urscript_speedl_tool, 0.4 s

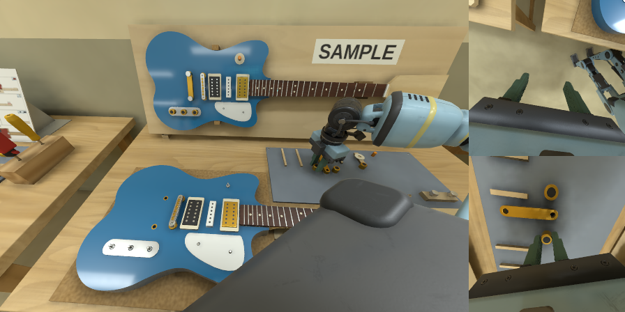R 297 425 376, 1 100 0, 29 0 -96, 21. L -464 271 -92, 0 100 -1, 100 0 -8, 70. Base. Head -32 45. Camera 1302, 0 71 71, 100 0 0

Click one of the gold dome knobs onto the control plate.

speedl(in_tool([-0.067, 0.015, -0.152, -0.02, -0.01, -0.03]), a=5) # right
rq_move(229) # right
speedl(in_tool([0.000, 0.000, 0.000, 0.00, 0.00, 0.00]), a=5) # left
rq_move(95) # left
set_base([0.000, 0.000, 0.000])
set_head([0.00, 0.00])
